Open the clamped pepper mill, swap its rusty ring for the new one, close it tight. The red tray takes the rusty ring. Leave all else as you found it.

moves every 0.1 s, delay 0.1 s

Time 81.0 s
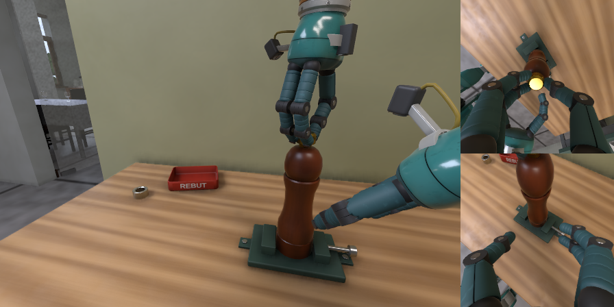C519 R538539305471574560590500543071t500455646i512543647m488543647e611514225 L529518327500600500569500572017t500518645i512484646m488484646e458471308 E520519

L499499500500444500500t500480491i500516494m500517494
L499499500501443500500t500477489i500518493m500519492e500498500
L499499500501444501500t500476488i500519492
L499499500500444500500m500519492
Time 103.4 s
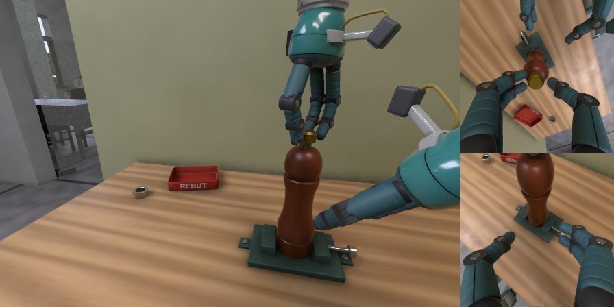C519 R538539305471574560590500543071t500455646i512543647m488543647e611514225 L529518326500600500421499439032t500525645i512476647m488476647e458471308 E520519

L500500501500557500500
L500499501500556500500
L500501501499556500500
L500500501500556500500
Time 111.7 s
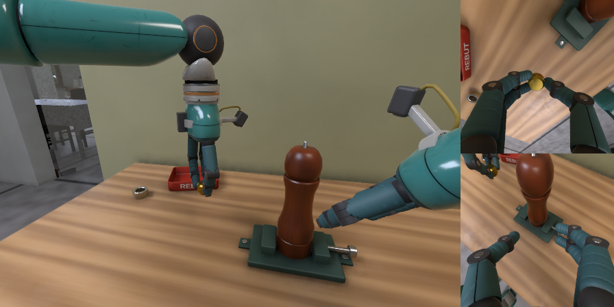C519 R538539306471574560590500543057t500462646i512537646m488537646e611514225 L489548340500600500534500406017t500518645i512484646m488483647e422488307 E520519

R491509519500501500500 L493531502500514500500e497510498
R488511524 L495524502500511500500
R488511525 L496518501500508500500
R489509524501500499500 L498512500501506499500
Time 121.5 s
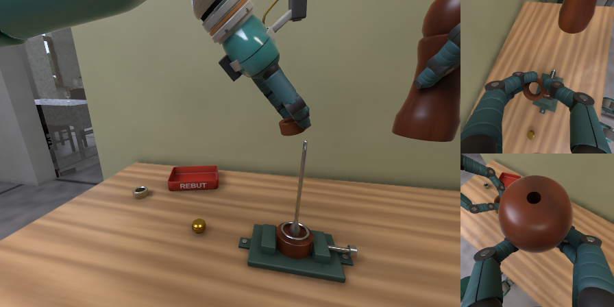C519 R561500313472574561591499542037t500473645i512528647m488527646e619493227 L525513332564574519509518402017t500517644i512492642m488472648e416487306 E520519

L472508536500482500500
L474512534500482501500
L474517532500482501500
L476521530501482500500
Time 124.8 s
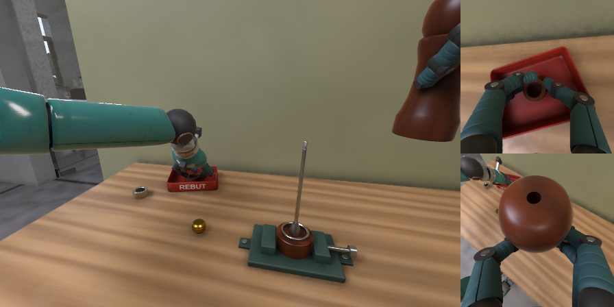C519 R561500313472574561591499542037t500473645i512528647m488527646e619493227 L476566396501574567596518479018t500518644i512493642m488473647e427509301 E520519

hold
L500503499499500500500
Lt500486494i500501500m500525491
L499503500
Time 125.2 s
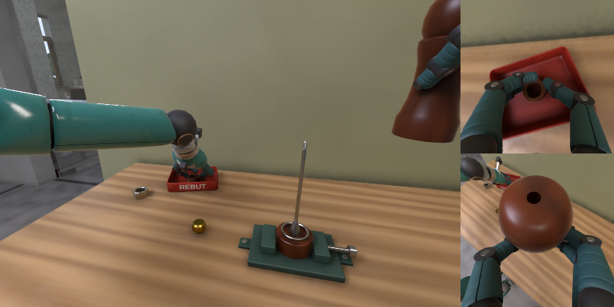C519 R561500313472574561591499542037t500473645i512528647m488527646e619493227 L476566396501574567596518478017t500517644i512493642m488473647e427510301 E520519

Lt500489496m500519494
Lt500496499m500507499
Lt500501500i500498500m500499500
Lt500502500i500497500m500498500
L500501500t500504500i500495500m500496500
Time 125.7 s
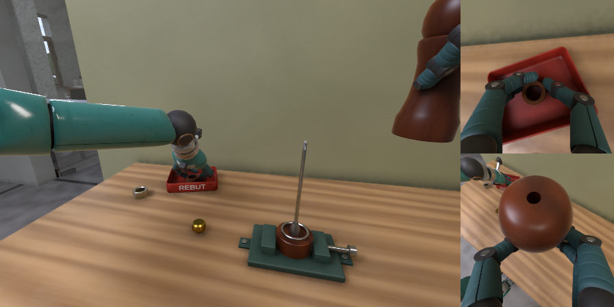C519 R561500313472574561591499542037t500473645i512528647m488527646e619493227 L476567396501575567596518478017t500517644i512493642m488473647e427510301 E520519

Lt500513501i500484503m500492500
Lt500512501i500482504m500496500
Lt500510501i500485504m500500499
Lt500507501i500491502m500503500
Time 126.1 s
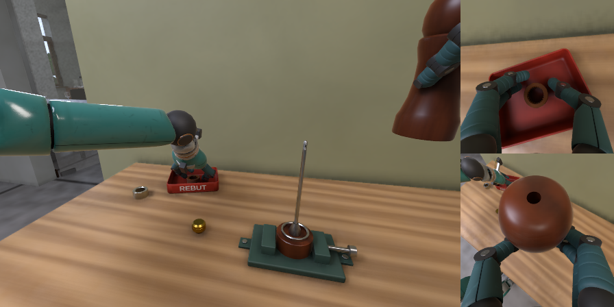C519 R561499313472574561591499542037t500473645i512528647m488527646e619493227 L476567396501574567596518478038t500527645i512478645m488467647e427510301 E520519

Lt500506501i500495501m500503500
L500501500t500506501
L500495500
L500487500e495492503
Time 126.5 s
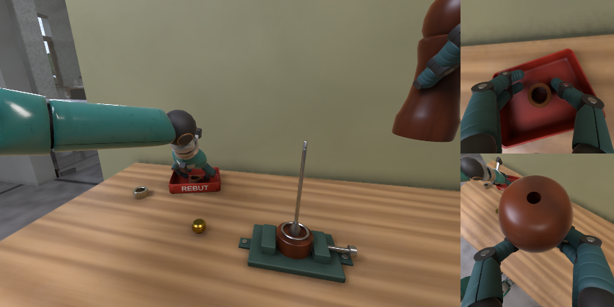C519 R561500313472574561591499542037t500473645i512528647m488527646e619493227 L476567396501574567596518478044t500532645i512471646m488470647e427510301 E520519

L499475500t500500501e491486505
L496469498500502500500t500497500i500499500
L487475491500507500500
L476485483500512500500
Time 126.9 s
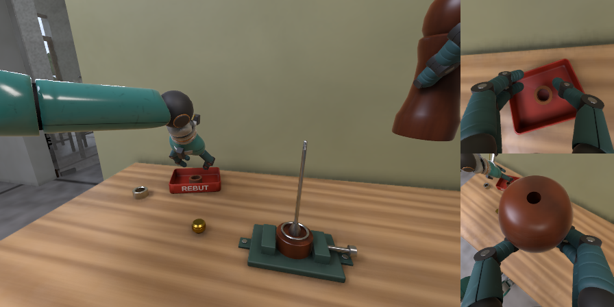C519 R561499313472574561591499542037t500473645i512528647m488527646e619493227 L475556395503574567595518476046t500533646i512471646m488470647e423505302 E520519

L467495477500516500500
L464499475500518500500
L464502474499519500500e448483478
L464502474499519499500e452478477
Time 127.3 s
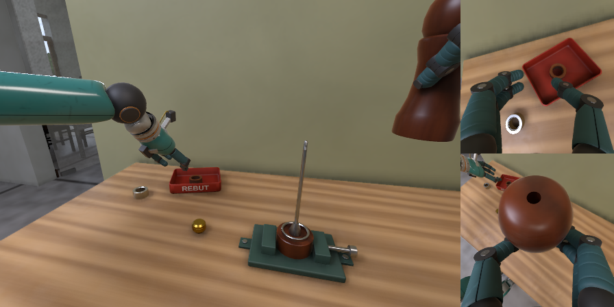C519 R561500313472574561591499542037t500473645i512528647m488527646e619493227 L461554386518574565587519454045t500532646i512470646m488470647e402502296 E520519

L463505474499519499500
L463507474500519500500
L466509476500517500500
L471510479499515499500
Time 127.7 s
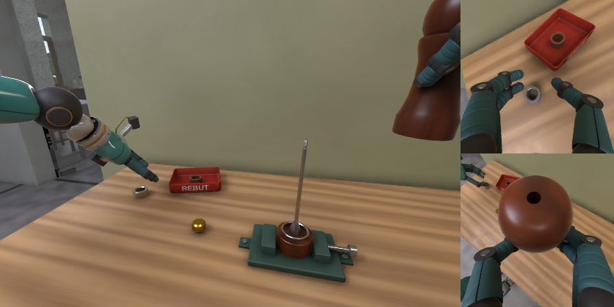C519 R561499313472574561591499542037t500473645i512528647m488527646e619493227 L446556374535574557571518432045t500532646i512470646m488470647e383492286 E520519

L479508485499511500500
L486505491500508500500
L494502495
hold
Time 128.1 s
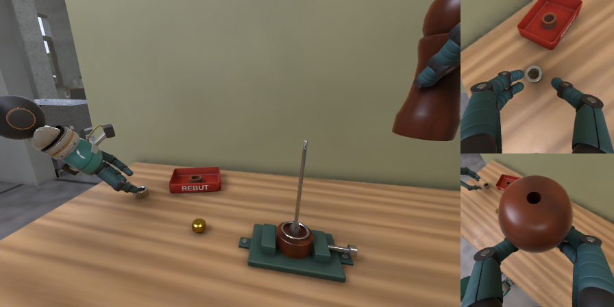C519 R561499313472574561591499542037t500473645i512528647m488527646e619493227 L438559368544574551560518422045t500532646i512470646m488470647e376487280 E520519

hold
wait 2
L503504504t500501500i500498500m500498500
L506507508
L508511513
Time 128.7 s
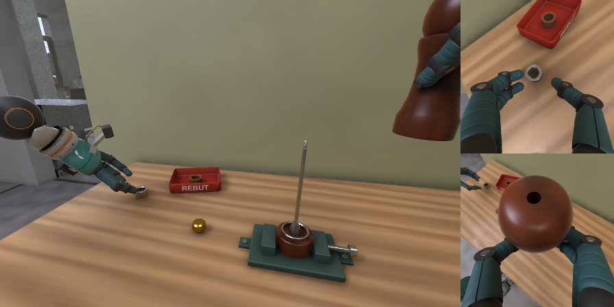C519 R561499313472574561591499542037t500473645i512528647m488527646e619493228 L438559369544574551560518422045t500532646i512470646m488470647e377488280 E520519

L509512515
L507512512
L504510507
L503509504
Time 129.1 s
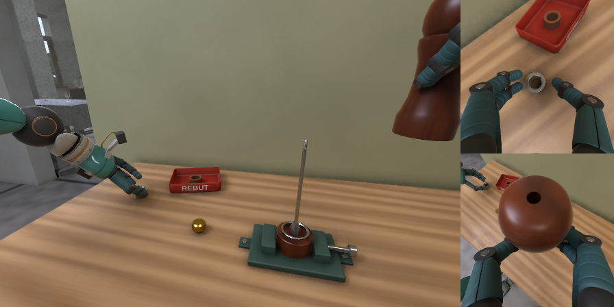C519 R561499313472574561591499542037t500473645i512528647m488527646e619493227 L442564374544574550560518422047t500533646i512468646m488468647e382494284 E520519

L502508503
L501505502
hold
hold
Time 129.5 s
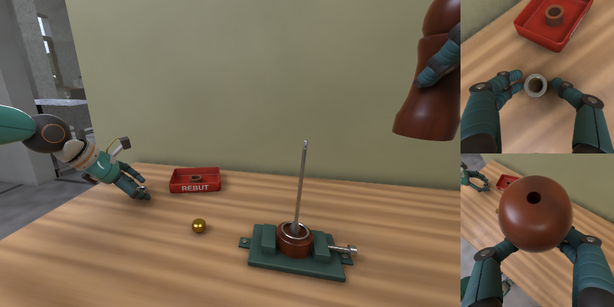C519 R561499313472574561591499542037t500473645i512528647m488527646e619493227 L443567376544574551560518422047t500532646i512468646m488468647e384497285 E520519

hold
Lt500494500i500508500m500505500
Li500510500
Lt500494500i500505500m500505500
Lt500495500i500504500m500505500
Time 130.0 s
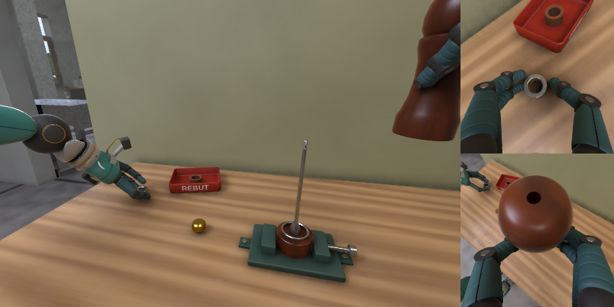C519 R561499313472574561591499542037t500473645i512528647m488527646e619493227 L443567376544574551560518422037t500528646i512475646m488472647e384497285 E520519

Lt500498499i500501500m500502499
Lt500494498i500505499m500505499
Lt500488496i500508498m500509498
Lt500485495i500511497m500512497
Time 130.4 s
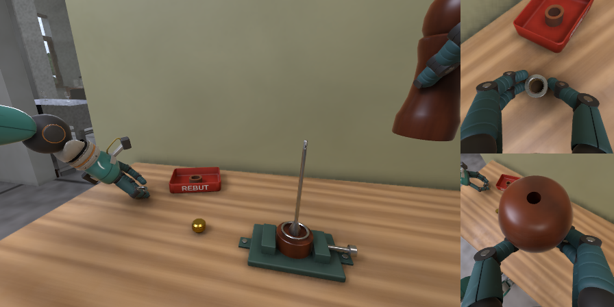C519 R561499313472574561591499542037t500473645i512528647m488527646e619493227 L443567376544574551560518422031t500524645i512479646m488474647e384497285 E520519

L500497500m500513496
L500490500i500506499m500516496
L503481498500501500500t500491498i500503500m500513497
L509474495500503500500t500492498i500501500m500512497
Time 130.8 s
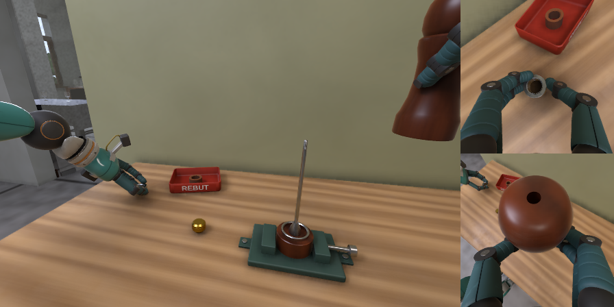C519 R561499313472574561591499542037t500473645i512528647m488527646e619493227 L443564376544574551560518422024t500521644i512486645m488473647e383496285 E520519

L518470490500505500500t500494499i500499500m500510498e496480501
L529471483500507500500t500496499i500498500m500508498
L537471479500509500500t500498500i500497501m500507499
L541474476500511500500t500499500i500496501m500506499
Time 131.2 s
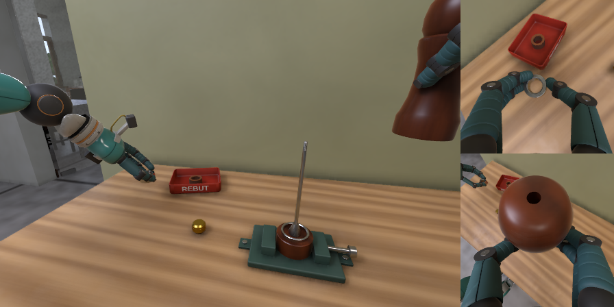C519 R561500313472574561591499542037t500473645i512528647m488527646e619493227 L452553370548574547553518417026t500522645i512485645m488473647e381489285 E520519

L542472477500511500500t500499500
L542473477500511500500i500497501m500505499
L542474477500511499500t500499500m500504499
L542474477499511499500i500498500
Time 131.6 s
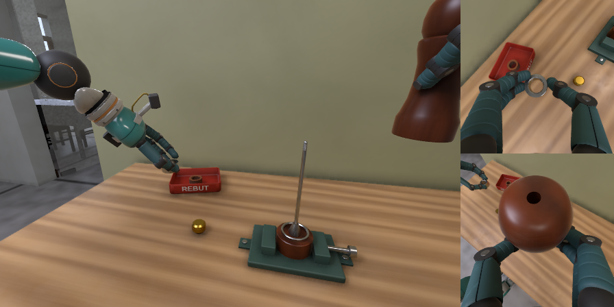C519 R561500313472574561591499542037t500473645i512528647m488527646e619493227 L470541360554574539539518410029t500524646i512481646m488474647e383485287 E520519

L542473477499511500500m500503499e514494513
L542472477500511500500e516494514
L541473477500511500500t500498499e518496514
L542473477500511500500t500497499i500501500m500505499e521497516
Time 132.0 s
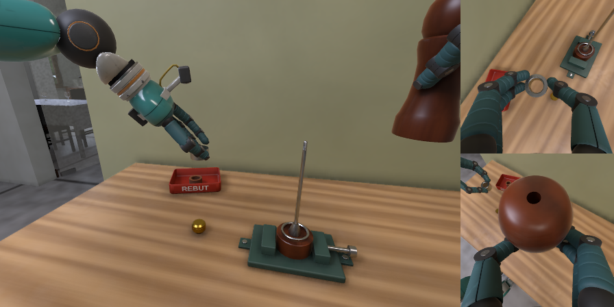C519 R561500313472574561591499542037t500473645i512528647m488527646e619493227 L489530349560574529524518405030t500524646i512480646m488474647e389483293 E520519

L542474477500510500500t500496498e523496516
L542474477500511499500t500494498i500502499m500506498
L542474477500510499500
L543480476499509500500t500494498i500503499m500508498
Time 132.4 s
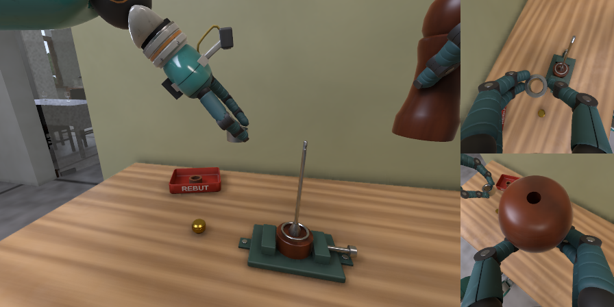C519 R561500313472574561591499542037t500473645i512528647m488527646e619493227 L507518339564574520509518402029t500523645i512481645m488474647e399482299 E520519

L543486476500507500500t500493498i500503500m500509498
L540492478500504500500t500492498i500503500m500510498
Rt500518495i500484495 L532498481500502500500
L522501487t500493498m500509498
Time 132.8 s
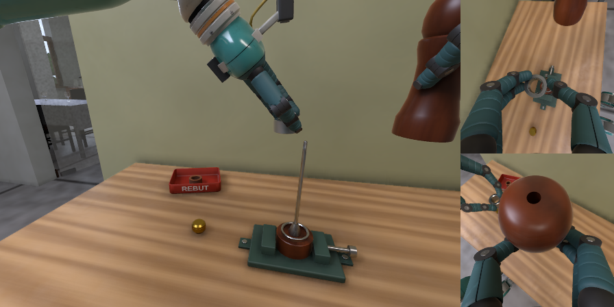C519 R561500313472574561591499542037t500473646i512528647m488527646e619493227 L525513329565575514500518402026t500522645i512484645m488474647e413482306 E520519

L512501493t500496499i500499500m500508498
Lt500497500i500498501m500507499
L500500500t500498500i500497501m500506499
Lt500498499i500497501m500505499
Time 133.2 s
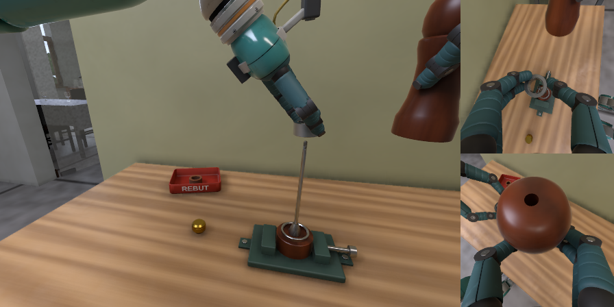C519 R561500313472574561591499542037t500472646i512527646m488526646e619493227 L529514326565574513500518402027t500523646i512483645m488474647e418483307 E520519

L500500500t500498499m500504499
L500503500t500499499i500498500
L500508500i500498500
L500516501t500497499i500499500m500505499e499505500
L501523501t500494498i500502499m500507498e499509499
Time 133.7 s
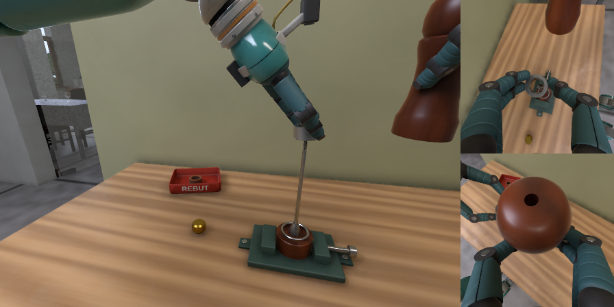C519 R561500313472574561591499542037t500472646i512527646m488526646e619493227 L529515326565574513500518402030t500524646i512481646m488474647e418484307 E520519

L500531500t500491498i500504499m500508498e499515497
L500536499i500505499m500509498e499519496
L500541499e499522495
L500542499t500494498i500501500m500508498e500523495
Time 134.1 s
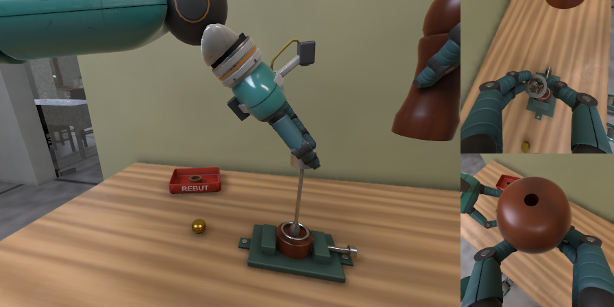C519 R561499313472574561591499542037t500472646i512527646m488526646e619493227 L530528326565574514500518402027t500523645i512483645m488474647e418489306 E520519

L500539500t500496499i500498501m500507499e501521494
L499539500t500498500i500497501m500506499e501520494
L500531499t500499500i500497501m500505499e501515495
L500523499i500497500
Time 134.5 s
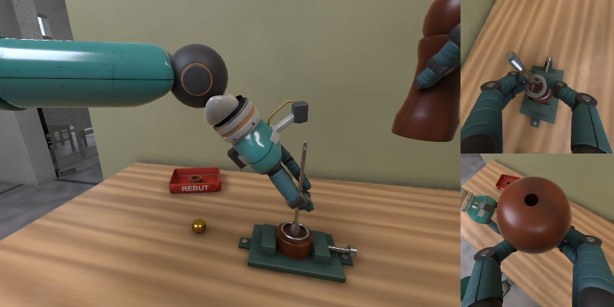C519 R561499313472574561591499542037t500472646i512527646m488526646e619493227 L530545327565574513500518402027t500523646i512483646m488474647e418499304 E520519

L500512500
Lt500498499i500498500m500504499
Lt500499499m500503499
Lt500498499
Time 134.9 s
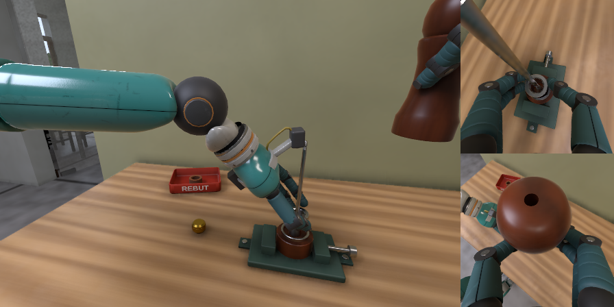C519 R561500313472574561591499542037t500472646i512527646m488526646e619493227 L530552327565574514500518402030t500524646i512481646m488474647e419502303 E520519

Lt500496499i500501500m500505499
L500501500t500492498i500503499m500507498
L500505500t500491498i500504499m500509498
L500508499t500492498
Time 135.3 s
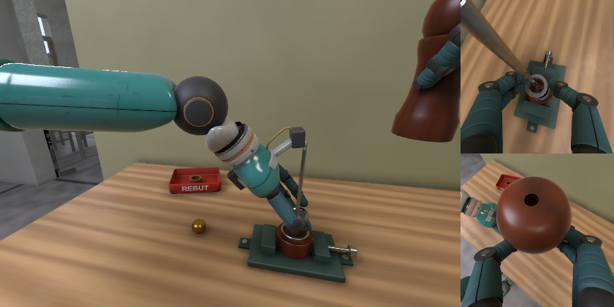C519 R561500313472574561591499542037t500472646i512527646m488526646e619493227 L530552327565574514500518402029t500523646i512481646m488474647e419502303 E520519

L499508499t500494498i500501500m500507498
L499507500t500497499i500499501m500506498
L500506500t500498499i500498501
L500506500t500499500i500498501m500505499
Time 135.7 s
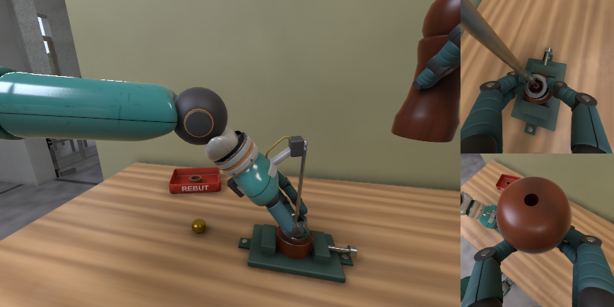C519 R561500313472574561591499542037t500472646i512527646m488526646e619493227 L529556326565575513500518402027t500522645i512483645m488474647e419504302 E520519

L500506500i500498500
L500506500t500497499i500499500m500505499
L500504500t500496499
Li500502500
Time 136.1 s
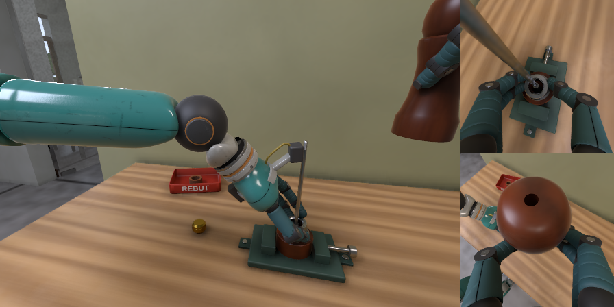C519 R561500313472574561591499542037t500472646i512527646m488526646e619493227 L530558327566574514500518402029t500524646i512481646m488474647e419505301 E520519

Lt500494498i500504499m500507498
hold
Lt500497499i500502499m500504499
Lt500501500i500499500m500500501
Lt500502500i500498500m500498500
Lt500503500i500497500m500497500
Lt500504500i500496500m500496499
Lt500508500i500490500m500493500
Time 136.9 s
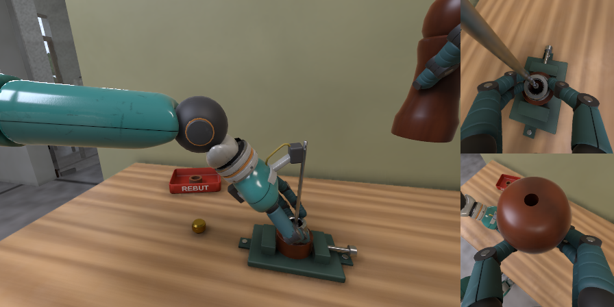C519 R561500313472574561591499542037t500472646i512527646m488526646e619493227 L530558326566574514500518402032t500525645i512479646m488473647e419505301 E520519

Lt500508500m500496500
Lt500507500m500499500
Lt500502500
Lt500499500i500498501
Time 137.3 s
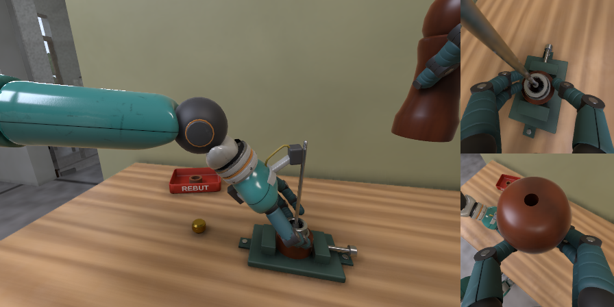C519 R561500313472574561591499542037t500472646i512527646m488526646e619493227 L529558326565575514500518402048t500534645i512470646m488468647e419505301 E520519

L499497499
L495492499
L488488498
L480486497499498499500
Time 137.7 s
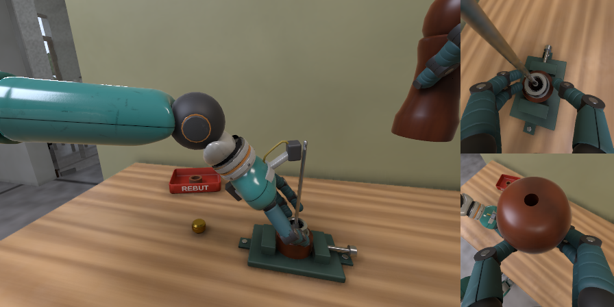C519 R561500313472574561591499542037t500472646i512527646m488526646e619493227 L528556326565574514500518402048t500533645i512468647m488468646e418505301 E520519

L470487494497496500500
L460489493495495501500
R496499501 L459492497493493503500
R490500503 L465496504491490506500e480482496
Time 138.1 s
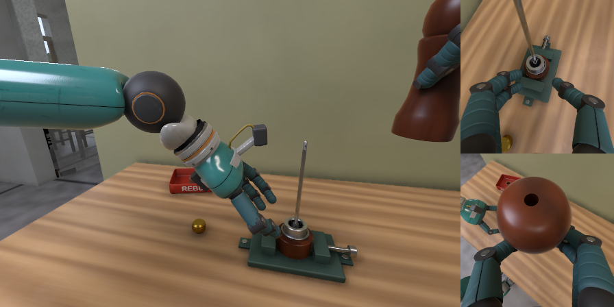C519 R561500313472574561591499542037t500472646i512527646m488526646e619493227 L514551324564576514506513401048t500533645i512468647m488468646e406500299 E520519

R481500507 L474499509491489509500
R471500511499501501500 L480502512491489511500
R462499514 L482503514491489512500
R458499515499500500500 L483503514491489512500
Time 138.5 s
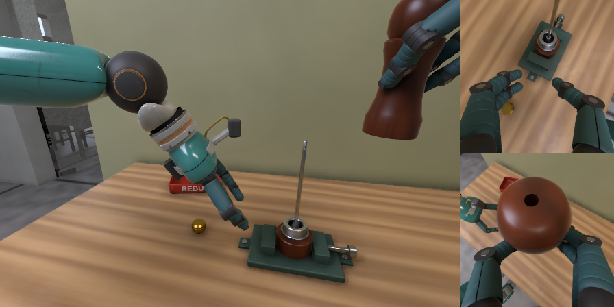C519 R551500317472575561591500541037t500472646i512527646m488526646e615493234 L503551328551585513522502402048t500533645i512468647m488468646e401494298 E520519

R457499515 L483503514491488512500
R458500515 L484503514491488512500
R466505512500500500500 L485503512492488512500
R480513507 L487504510493487511500
